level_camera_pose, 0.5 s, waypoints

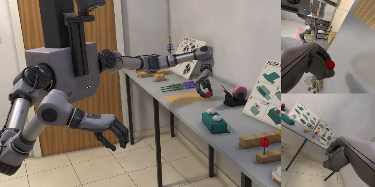R -95 429 929, 42 91 3, 90 -43 7, 19, tips 15 30 124, 22 64 125, 5 64 126, -12 64 122, -32 65 109. L 329 536 1730, 33 76 -56, 85 3 53, 30, tips 15 -22 125, 22 -68 125, 5 -68 125, -11 -40 59, -27 -38 54. Base. Camera 1419, -2 28 96, 100 6 0
R476607482542591503590457507019t500500500i500500500m500500500r500500500l500500500 L582634683533576444585503553030t500500500i500500500m500500500r500500500l500500500 B500500500

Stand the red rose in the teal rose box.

R476607482542591503590458507019i500501500m500499500 L580627677521592467571509570014t501493499i500504499m500503499r500499498l500499498
